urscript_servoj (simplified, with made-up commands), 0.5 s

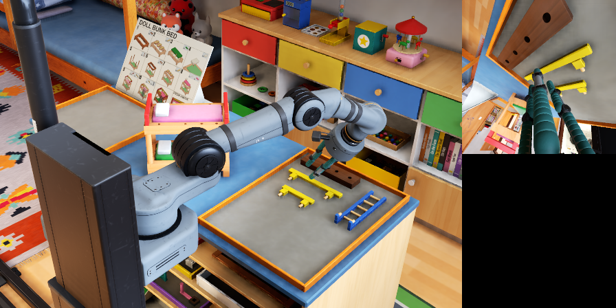R joints 3 18 72 47 4 91 -59, 689 -27 61, 0 54 -84, 0 -84 -54, 36. Torso joints 735. Base. Camera -576 -858 1106, 61 57 -55, 69 -73 1
servoj([0.0485, 0.3178, 1.2485, 0.8229, 0.0778, 1.5923, -1.0380])
rq_move(184)
set_torso([0.735])
set_base([0.000, 0.000, 0.0000])

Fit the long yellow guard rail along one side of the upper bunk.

servoj([0.0555, 0.3119, 1.3196, 0.7946, 0.1026, 1.5446, -1.0429])
rq_move(196)
set_base([0.000, 0.000, -0.0001])
